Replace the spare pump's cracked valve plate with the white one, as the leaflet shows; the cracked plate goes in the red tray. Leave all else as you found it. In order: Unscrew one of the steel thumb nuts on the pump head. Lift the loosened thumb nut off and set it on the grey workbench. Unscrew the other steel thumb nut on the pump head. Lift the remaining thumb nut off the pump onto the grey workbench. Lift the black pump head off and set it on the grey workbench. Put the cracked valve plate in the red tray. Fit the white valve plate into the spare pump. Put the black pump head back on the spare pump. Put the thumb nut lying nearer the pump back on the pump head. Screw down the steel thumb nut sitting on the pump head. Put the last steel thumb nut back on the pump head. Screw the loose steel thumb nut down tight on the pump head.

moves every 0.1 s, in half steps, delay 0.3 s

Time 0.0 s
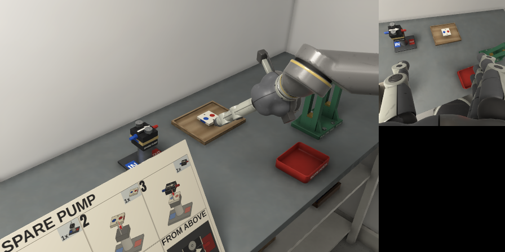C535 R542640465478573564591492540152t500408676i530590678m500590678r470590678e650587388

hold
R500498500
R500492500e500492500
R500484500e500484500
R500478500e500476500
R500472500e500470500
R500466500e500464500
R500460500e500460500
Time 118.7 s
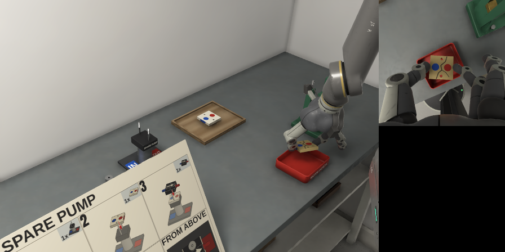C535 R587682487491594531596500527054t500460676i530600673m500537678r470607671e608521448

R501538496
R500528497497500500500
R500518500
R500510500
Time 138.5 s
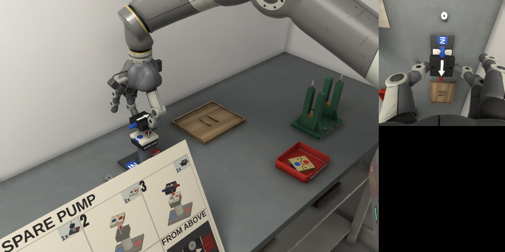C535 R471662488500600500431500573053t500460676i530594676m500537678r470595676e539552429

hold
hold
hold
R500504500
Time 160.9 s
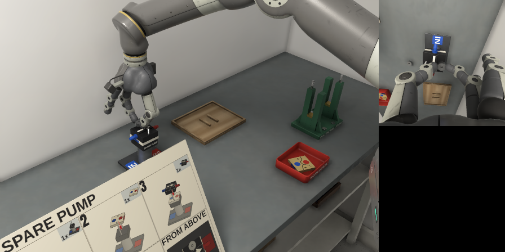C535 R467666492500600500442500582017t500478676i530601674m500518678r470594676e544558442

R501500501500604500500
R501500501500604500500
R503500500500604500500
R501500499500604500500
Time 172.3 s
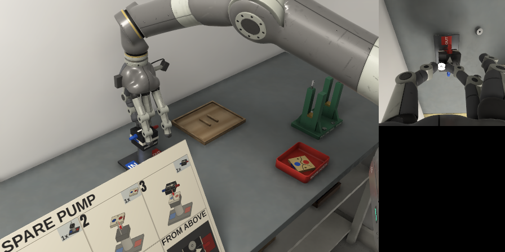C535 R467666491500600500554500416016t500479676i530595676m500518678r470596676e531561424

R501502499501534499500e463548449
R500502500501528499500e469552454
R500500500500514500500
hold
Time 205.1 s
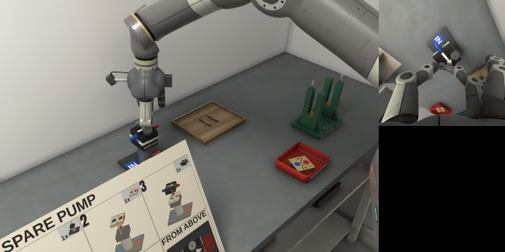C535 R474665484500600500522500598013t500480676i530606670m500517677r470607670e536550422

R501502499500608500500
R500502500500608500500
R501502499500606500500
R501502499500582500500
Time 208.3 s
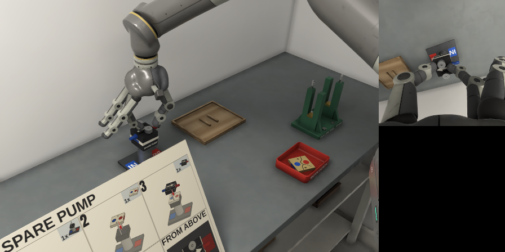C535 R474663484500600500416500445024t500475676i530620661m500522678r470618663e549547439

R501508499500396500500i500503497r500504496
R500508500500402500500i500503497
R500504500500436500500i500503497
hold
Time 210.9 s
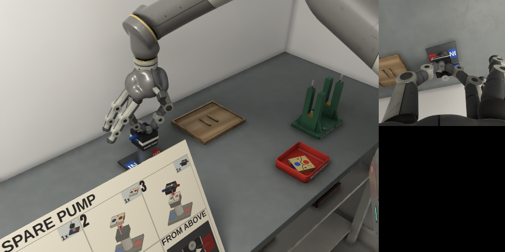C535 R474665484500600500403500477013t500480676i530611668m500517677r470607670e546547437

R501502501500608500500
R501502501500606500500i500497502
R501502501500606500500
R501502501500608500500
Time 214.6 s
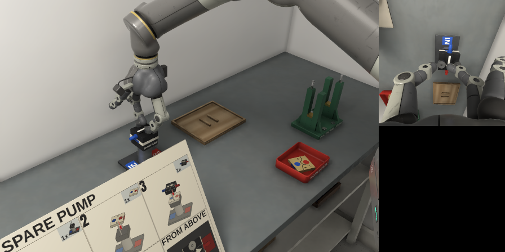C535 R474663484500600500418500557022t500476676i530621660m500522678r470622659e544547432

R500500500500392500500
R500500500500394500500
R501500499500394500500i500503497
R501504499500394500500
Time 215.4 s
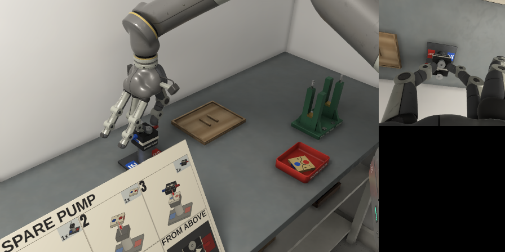C535 R474664484500600500451500413022t500476676i530618663m500522678r470625657e551548443

R501502501500472500500
R501500499500494500500
Ri500506495
Rt500501500i500509492m500498500
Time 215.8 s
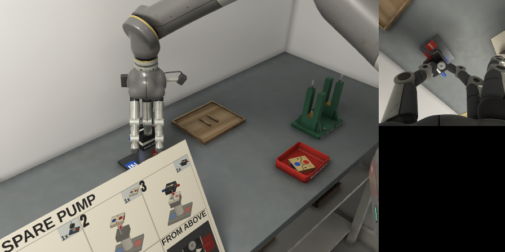C535 R474665484500600500511500401022t500476676i530616665m500522678r470625657e553549447

Rt500505500m500495500
hold
Rm500495500
Rt500501500m500498500
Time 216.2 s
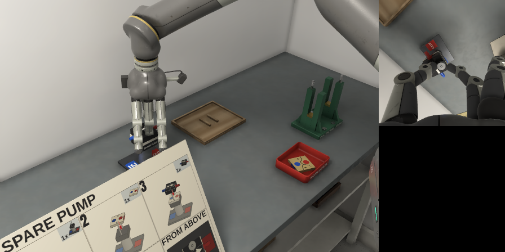C535 R474665484500600500512500401021t500476676i530619662m500521678r470625657e553549447

Rt500503499i500504497m500494498r500497502
R500500500500502500500t500505498i500500499m500492497r500493506
R500500500500532500500t500506498i500497502m500491497r500493506
R499500499500574500500i500494505r500492506
R497500500500596500500i500492506r500492506
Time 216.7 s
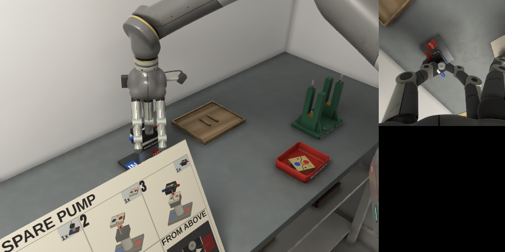C535 R474665484500600500512500401016t500479676i530621660m500518678r470623658e553549447

R499502501500602500500i500492506r500492506
R499502501500604500500i500496503m500494498r500492505
R500502500500606500500i500496503r500495503
R500502500500608500500
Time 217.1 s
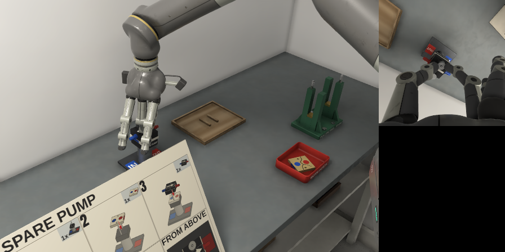C535 R474665483500600500456500410012t500480676i530614666m500516678r470614666e550548442

R500502503500608500500i500499501r500499501
R500502503500608500500
R501502501500608500500i500502499
R501502501500608500500i500503497
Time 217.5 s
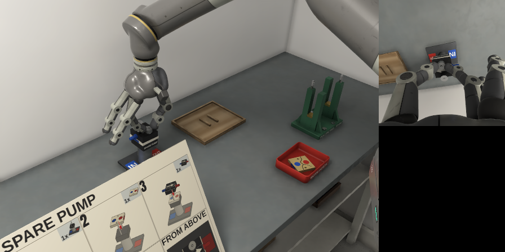C535 R474665484500600500404500471012t500480676i530610669m500516678r470607670e546547437

R501502501500606500500
R501502501500606500500
R501502501500608500500
R501502501500608500500
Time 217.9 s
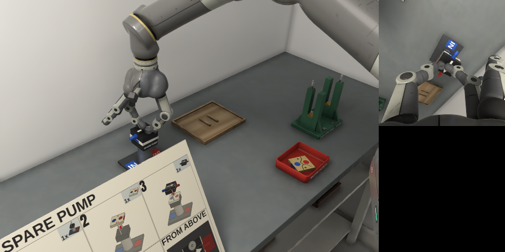C535 R474665484500600500414500552012t500481676i530610669m500516678r470607670e542548431

R503502500500608500500
R503502500500608500500
R503502500500608500500
R501502499500606500500
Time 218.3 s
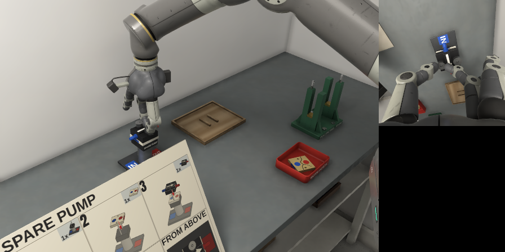C535 R474665484500600500481500598012t500480676i530608670m500516678r470607670e538549425

R501502499500606500500
R501502499500608500500
R501502499500608500500
R501504499500608500500
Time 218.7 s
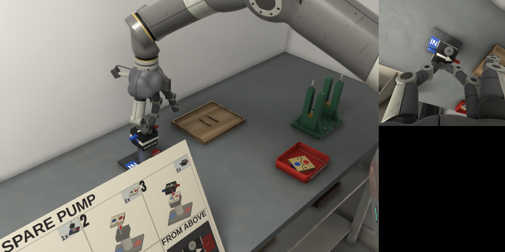C535 R474665484500600500560500580012t500481676i530608670m500515678r470607670e534551419

R500504497500608500500
R500502500500582500500
R500502500499538499500
hold
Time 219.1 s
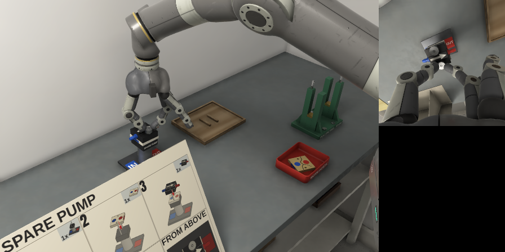C535 R475665484499600500600501509010t500481675i530608670m500515678r470607670e530555412

hold
hold
R500502500t500502500i500503498m500497499
R500500500500490500500t500499500i500501500m500499500
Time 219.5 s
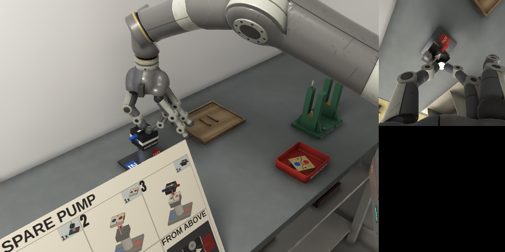C535 R475664484500600500598500481009t500482675i530608670m500515677r470607670e529556411

R500498500500452500500t500498500m500502500
R500498500500412500500t500497500m500503500
R500496500500394500500t500496500i500499501m500505500
R500492500500392500500t500496500i500501500
R500494500500392500500i500506496m500504500r500507496
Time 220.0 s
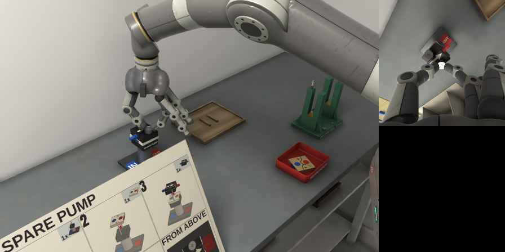C535 R475664484500600500600500506011t500481675i530608670m500516678r470607670e531554414

R499498501500392500500i500510493r500512492
R499500501500392500500i500511492r500512491
R499498501500394500500t500499500i500510492
R500500500500394500500t500499501i500508493r500505496
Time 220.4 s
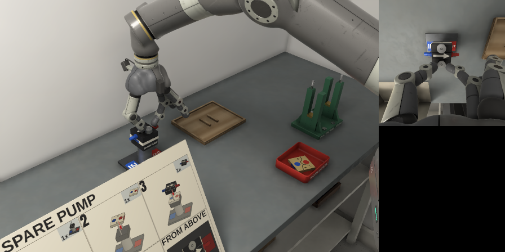C535 R475663484500600500562500579020t500477675i530611668m500520678r470611668e535550420

R500500500500394500500r500505496
R500500500500392500500i500503497m500501500
R500500500500392500500i500504496r500505496
R499500499500394500500
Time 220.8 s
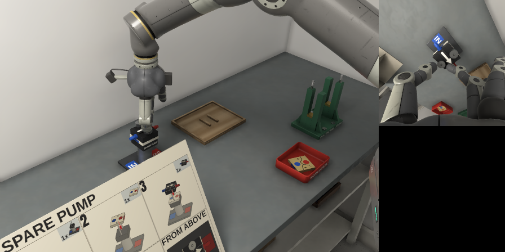C535 R474663484500600500484500599022t500476676i530622660m500521678r470619662e539548426

R499500499499392499500
R501500499499392499500i500503497r500502498
R501500499500394500500
R500498500500394500500
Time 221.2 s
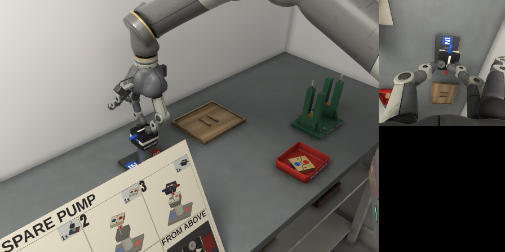C535 R474663484500600500416500554023t500476676i530621660m500522678r470623659e544547432

R500500500500392500500i500503497r500503497
R500502500500392500500
R501500499500394500500
R501502499500394500500i500503497
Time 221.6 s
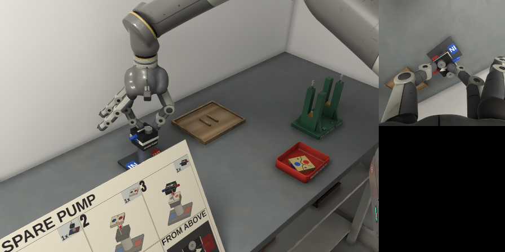C535 R474663484500600500404500474023t500476676i530620661m500522678r470622659e548547438

R501506499500392500500
R501508499500394500500i500503497
R500508500500402500500i500506494
R500504500500438500500
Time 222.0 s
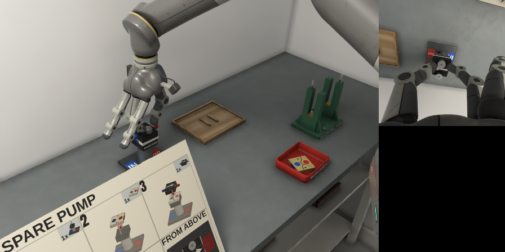C535 R474664484500600500455500411023t500476676i530619662m500522678r470622659e551548444

R500502500
R500500497500498500500
hold
Rt500504500m500498501r500503498
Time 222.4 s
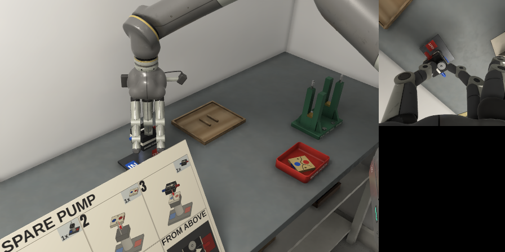C535 R474665484500600500512500401023t500476676i530619662m500522678r470622659e553549447

Rt500506500m500496501
Rm500495500
R500500500t500501500m500494500
Rm500494499
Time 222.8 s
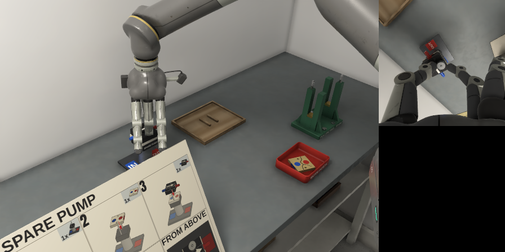C535 R474665483500600500512500401021t500477676i530619662m500522678r470623658e553549447

Rt500503499m500498499
Rt500507498i500504496m500494498r500497502
Rt500508497i500501499m500494497r500493506
R500500500500504500500i500499501m500493497r500493506
R500502500500540500500i500498501r500493505
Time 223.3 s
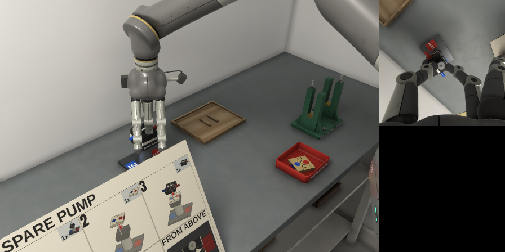C535 R474665483500600500512500401015t500479677i530619662m500517678r470624657e553549447

R499502499500580500500t500506498i500499501r500492506
R499502499500598500500i500499501r500492506
R500502500500604500500
R500502500500606500500r500494504
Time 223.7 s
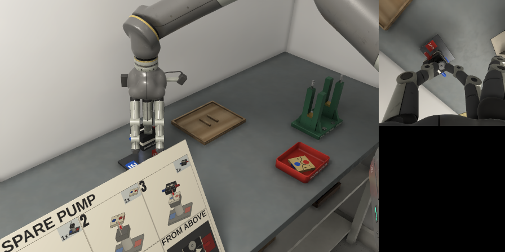C535 R474665484500600500490500401012t500481676i530615666m500516678r470616664e552548445

R500502500500606500500
R500502500500608500500
R500504500500608500500
R500504500499608501500
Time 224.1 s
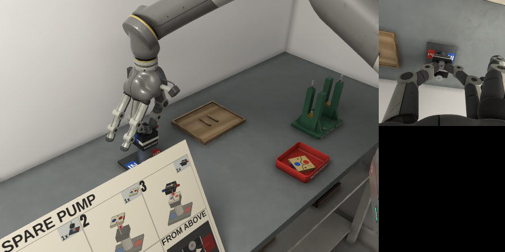C535 R474665484500600500422500438011t500481675i530615666m500516677r470608669e548547439

R500502500499608501500
R500504500500608500500
R500504500500608500500
R501502501500608500500
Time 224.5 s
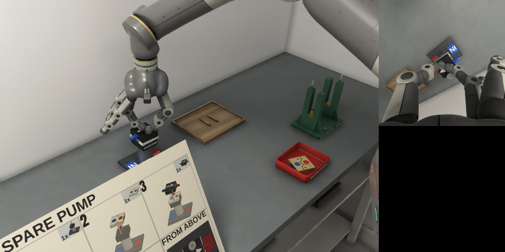C535 R474665484500600500401500516011t500482675i530615665m500516677r470607670e544547434

R501504501500610500500
R501504501500610500500
R501504501500608500500
R501504501500608500500
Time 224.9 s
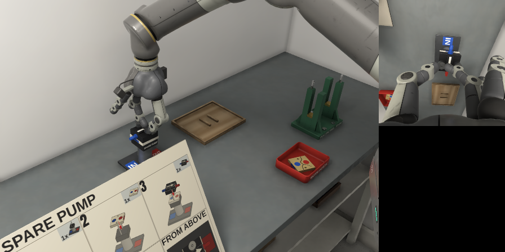C535 R474665484500600500446500584010t500482675i530615665m500516677r470607670e540548428

R501504501500608500500
R501504501500608500500
R501504501500608500500
R503504500500608500500
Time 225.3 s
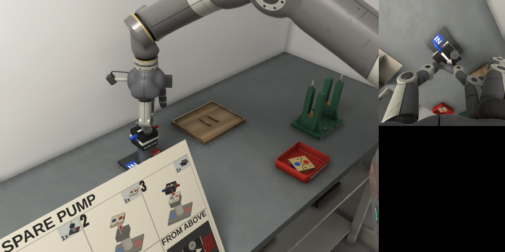C535 R474665484500600500526500596010t500482675i530615665m500516677r470607670e536550422

R503504500500608500500
R501504499500608500500
R501504499500608500500
R500504500501576499500
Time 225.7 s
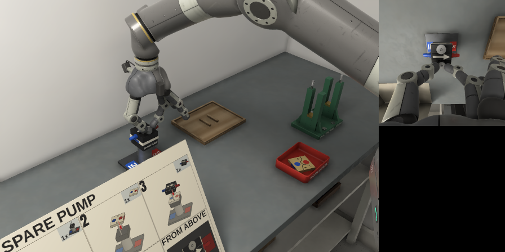C535 R474665484500600500589501546010t500482675i530615665m500515677r470607670e532553415

R500504500500530497500
R501504501
R503504500500500500500
hold
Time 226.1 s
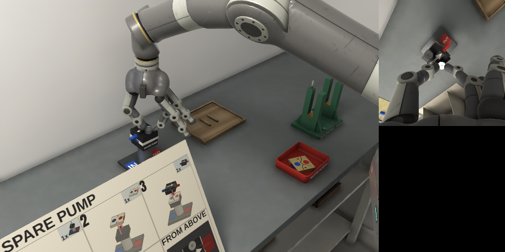C535 R474665484500600500598500482010t500482675i530615665m500515677r470607670e528557411

Rt500504499i500499500m500495499
R501502501t500502500m500498500
R501500501500498500500t500499500i500501500m500501500
R501498501500470500500t500498500m500502500
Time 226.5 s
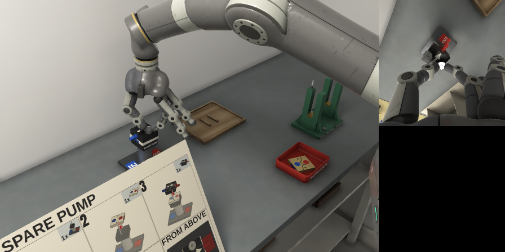C535 R474665484500600500598500482009t500482675i530615666m500515677r470607670e529556411

R501496501500432500500t500497500m500503500
R501494501500412500500t500497500m500503500
R500492500500408500500
R500494500500408500500t500497500i500503498m500502500r500507496
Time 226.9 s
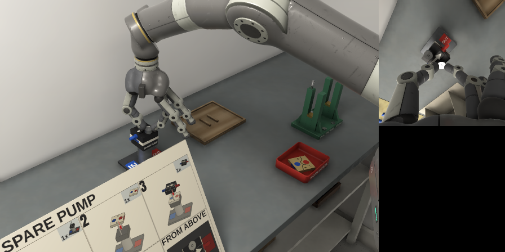C535 R475664484500600500600500498012t500481676i530615665m500516677r470607670e530554413

R499498501500408500500i500507495m500502500r500512492
R499502501500408500500i500507494m500502501r500513490
R500504500500408500500i500506495r500509492
R500506500500408500500t500499500i500504496r500507494
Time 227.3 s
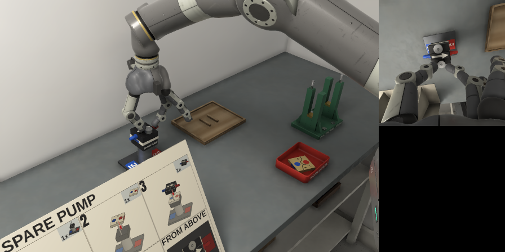C535 R475663484500600500577500564018t500478676i530617664m500519677r470611668e534550418

R500508500500408500500m500501500
R500506500500436500500r500503498
R500502500500476500500i500505496
hold
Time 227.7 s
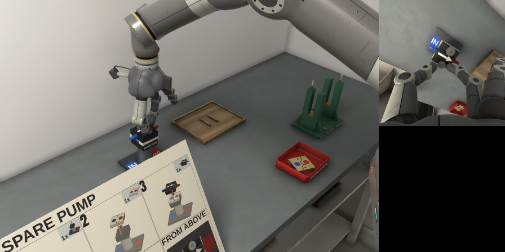C535 R474664484500600500515500599021t500476676i530622660m500521678r470623658e538549424

Ri500504496
Rt500502500i500501499m500498500
R500500500500500500500t500505500m500495500
hold
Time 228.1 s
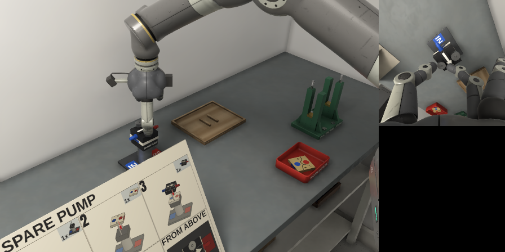C535 R474665484500600500496500600022t500476676i530624657m500522678r470625657e538549425

Rt500505500m500495500
Rt500501500m500499500
Rt500503499i500498502m500495498r500499501
R500500500500502500500t500505498i500494505m500492497r500496504
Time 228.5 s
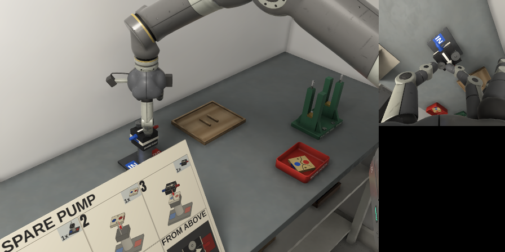C535 R474665484500600500496500600015t500480676i530625657m500518679r470625657e538549425

R500502500500528500500i500493506r500493506
R500502500500566500500t500506498i500493506r500493506
R500502500500588500500i500492506r500494505
R500504500500594500500i500494504r500496503
R501504499500594500500i500497502
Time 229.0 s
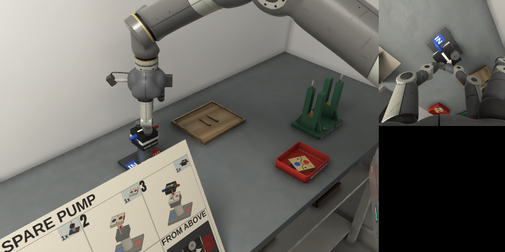C535 R474665484500600500512500599011t500481676i530619662m500515677r470620661e537549423

R501504499500592500500i500496502
R501504499500592500500i500495503r500497502
R501504499499594499500
R501504499499594499500i500496502r500496503
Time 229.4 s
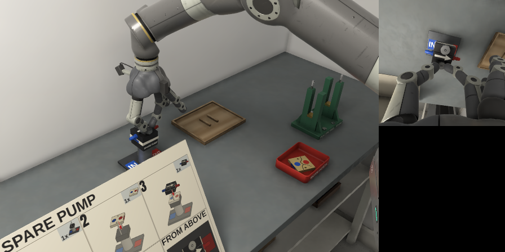C535 R474665484500600500574500567009t500482675i530613666m500515677r470615665e533552417

R500506500500592500500
R500506497500566500500t500503499i500497502m500494498r500497502
Rt500503499i500495503m500493498r500497502
R499506499500504500500t500503499i500493504r500496502
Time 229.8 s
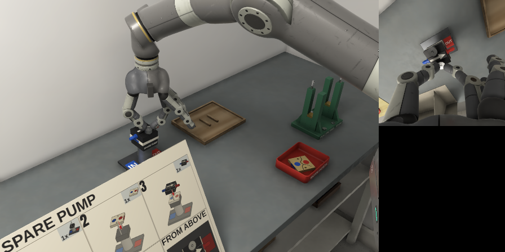C535 R475664484500600500600500502006t500484675i530607670m500513676r470612668e529555412

Ri500492504r500495503
Ri500494503r500495503
Rt500497501i500501500m500500499r500501500
Rt500480503i500514492m500518503r500510493
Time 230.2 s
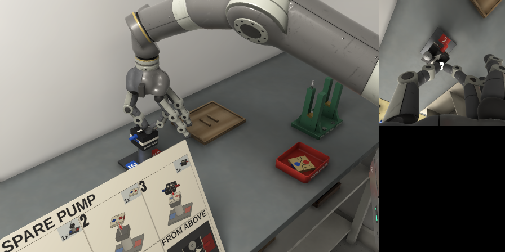C535 R475664484500600500598500482003t500485674i530601673m500512676r470607670e529556411

R499504499t500472503i500521487m500534503r500517487
R500502497t500467502i500519487m500536502
R501492499t500474500i500514489r500512491
R500482500t500484499i500509493
